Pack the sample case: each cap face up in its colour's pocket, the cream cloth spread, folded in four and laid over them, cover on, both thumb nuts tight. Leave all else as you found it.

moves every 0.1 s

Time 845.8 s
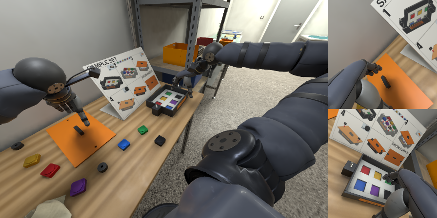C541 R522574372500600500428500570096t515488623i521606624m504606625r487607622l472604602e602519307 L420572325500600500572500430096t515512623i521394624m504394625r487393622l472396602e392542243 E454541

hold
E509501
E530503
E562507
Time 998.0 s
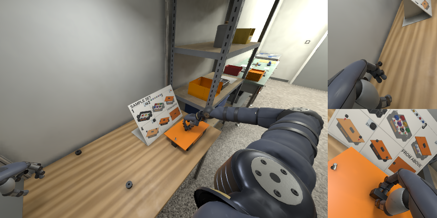C536 R541639388500600505429497570013t515532625i524561626m506560626r490543556l478542551e607558315 L378613291500600500498500400037t515479624i524428626m506427625r490460566l479461559e372569187 E459536

Rt500497499i500503499m500503499
Rt500494499i500507499m500506499r500499501l500499501
Rt500495500m500505500r500497503l500500503
Ri500504500r500498506l500499503
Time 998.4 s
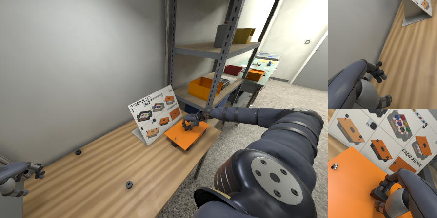C536 R541639387500600504429497570024t515527624i523567625m506566625r490541557l478541552e607558315 L378613291500600500498500400037t515479624i524428626m506427625r490460566l479461559e372569187 E459536

Rl501497504
Rr500500503l501498505
Rr500500502l500500503
Rr500500502l500501503
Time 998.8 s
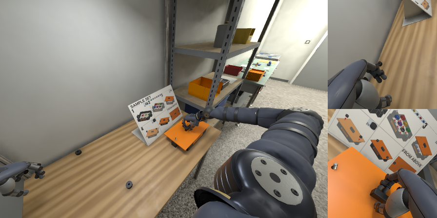C536 R541639387500600504429497570026t514526624i523568626m506567625r490540562l478539557e607558315 L378613291500600500498500400037t515479624i524428626m506427625r490460566l479461559e372569187 E459536

Rr500500502l500500502
Rr500500502
Rr500500502
Rr500500502
hold
R500500501
hold
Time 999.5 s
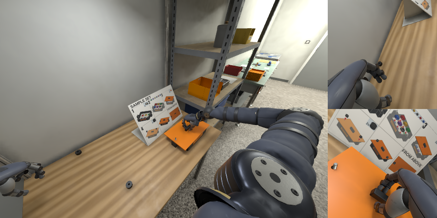C536 R541639388500600504429497570026t514526624i523568626m506567625r490540566l478539559e607558315 L378613291500600500498500400037t515479624i524428626m506427625r490460566l479461559e372569187 E459536

hold
hold
R500492500
R500483500
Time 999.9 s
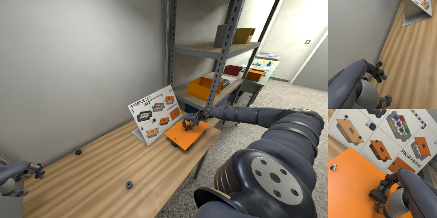C536 R541637388500600504429497570026t514526624i523568626m506567625r490540566l478539559e607558314 L378613291500600500498500400037t515479624i524428626m506427625r490460566l479461559e372569187 E459536

R500474500
R500469499
R500473500
R500482500e502504496
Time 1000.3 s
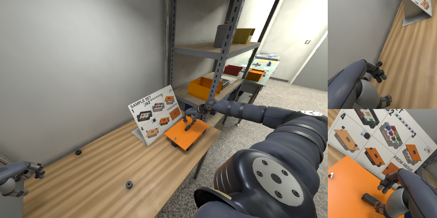C536 R541626388500600505429497570026t514526624i523568626m506567625r490540566l478539559e610559311 L378613291500600500498500400037t515479624i524428626m506427625r490460566l479461559e372569188 E459536

R500491500
hold
hold
hold
B500500496
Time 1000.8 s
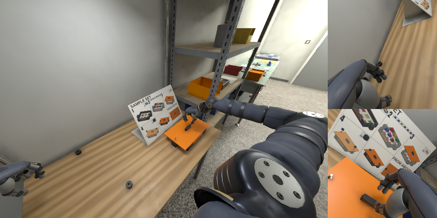C536 R541624388500600504429497570026t514526624i523568626m506567625r490540566l478539559e610559310 L378612291500600500498500400037t515479624i524428626m506427625r490460566l479461559e372569187 E459536

B500500486
B500500472
R502500500 L501500501 B500500457
L502499502 B500500445
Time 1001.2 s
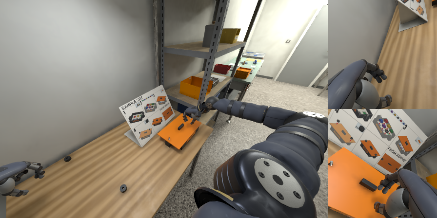C536 R542624388500600504429497570026t514526624i523568626m506567625r490540566l478539559e610559310 L378612291500600500498500400037t515479624i524428626m506427625r490460566l479461559e373569187 E459536

R502500500 B500500435
R502500500 B500500430
L500500500 B500500427
B500500427
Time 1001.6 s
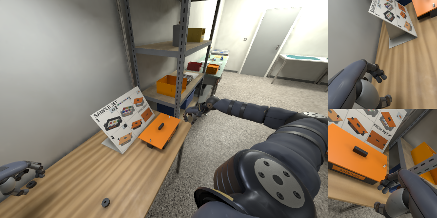C536 R542624387500600504429497570026t514526624i523568626m506567625r490540566l478539559e608559313 L378612291500600500498500400037t515479624i524428626m506427625r490460566l479461559e373569184 E459536

B500500430
B500500437
B500500447
B500500458
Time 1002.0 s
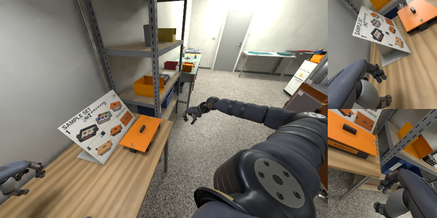C536 R542624387500600504429497570026t514526624i523568626m506567625r490540566l478539559e608559311 L378612291500600500498500400037t515479624i524428626m506427625r490460566l479461559e372569186 E459536

R498500500 L499500498 B500500472
B500500487
R497499500 L499500498 B507500498
B522500501
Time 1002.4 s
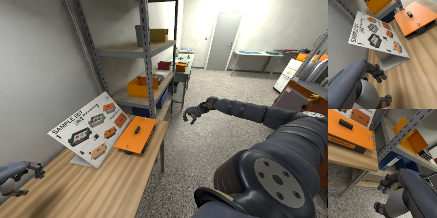C536 R541624388499600505429496570026t514526624i523568626m506567625r490540566l478539559e610559310 L377612291499600500498500400037t515479624i524428626m506427625r490460566l479461559e372569188 E459536

B538500501
B548500500
B550500499
B544500499
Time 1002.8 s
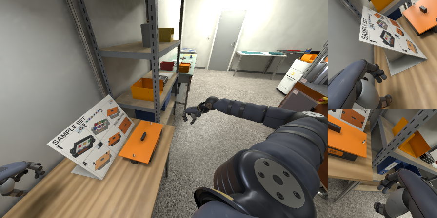C536 R542624387500600504429497570026t514526624i523568626m506567625r490540566l478539559e611559309 L378613291500600500498500400037t515479624i524428626m506427625r490460566l479461559e373569186 E459536

B531500499
B515500500
hold
hold
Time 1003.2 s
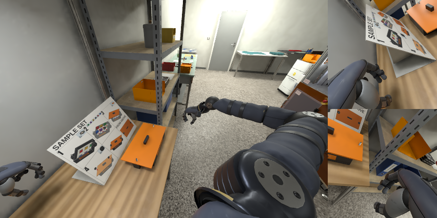C536 R541624388500600504429497570026t514526624i523568626m506567625r490540566l478539559e610559311 L378612291500600500498500400037t515479624i524428626m506427625r490460566l479461559e372569188 E459536

hold
R499501501
L498502502
hold
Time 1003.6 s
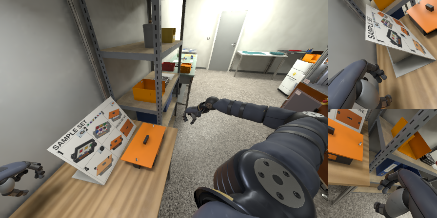C536 R541624388500600504429497570026t514526624i523568626m506567625r490540566l478539559e610559310 L378612291500600500498500400037t515479624i524428626m506427625r490460566l479461559e372569187 E459536

hold
hold
hold
R494501492500498500500t501497500i500503500m500503500 L496502497500495500500t500503500i500497500m500497500
